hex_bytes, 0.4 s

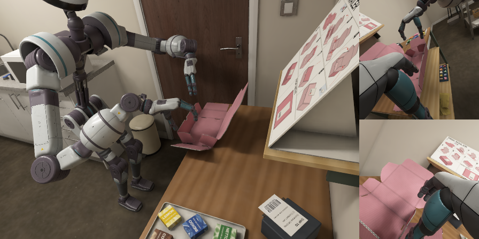R -68 586 813, 51 86 -3, 85 -51 -12, 95, tips 21 -9 153, 30 106 154, 6 107 154. L -30 623 1178, 2 99 -15, -3 15 99, 119, tips 21 14 152, 30 -130 154, 6 -130 154. Base. Camera 1576, -9 58 81, 99 16 0

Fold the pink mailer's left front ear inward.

8E58AD87E9D089A55750280288A8058008008008008008009669A3A0189F7CF707000800800800800800800800800800800800800
